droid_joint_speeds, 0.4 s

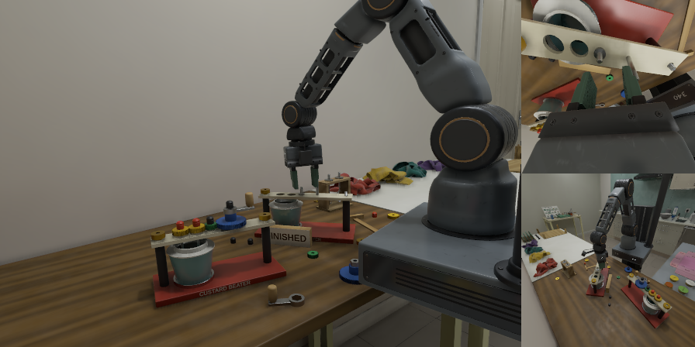R joints 2 22 115 0 46 39, 455 -11 157, -5 0 -100, -65 -76 4, 43. Torso joints 577. Base. Camera -107 691 365, 71 -68 -19, -70 -71 -6

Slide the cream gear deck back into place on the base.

[-0.02, -0.16, 0.01, -0.11, 0.07, 0.08, 0.54, -0.001, 0.000, 0.000, 0.000]
